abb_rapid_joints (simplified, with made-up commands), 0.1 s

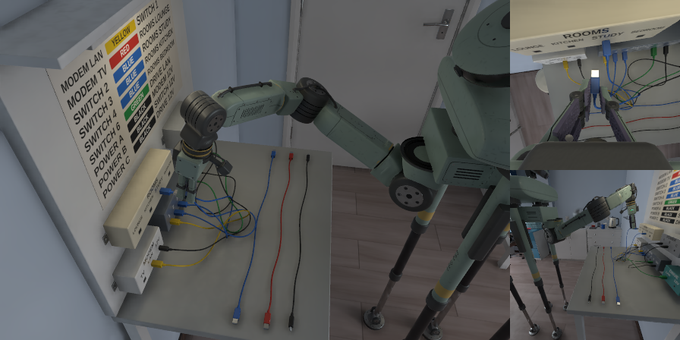R joints 26 114 -76 80 98 -101 65, 793 157 258, 26 -5 -96, -15 -99 1, 14. Torso joints 603. Base. Camera 530 758 894, 12 -74 -67, -99 -16 0
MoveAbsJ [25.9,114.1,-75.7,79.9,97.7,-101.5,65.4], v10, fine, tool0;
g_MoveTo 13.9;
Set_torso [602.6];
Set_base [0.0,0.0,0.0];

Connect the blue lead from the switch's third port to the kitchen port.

MoveAbsJ [22.5,112.4,-77.3,77.5,96.0,-98.7,60.1], v300, fine, tool0;
g_MoveTo 0.1;
Set_torso [601.6];
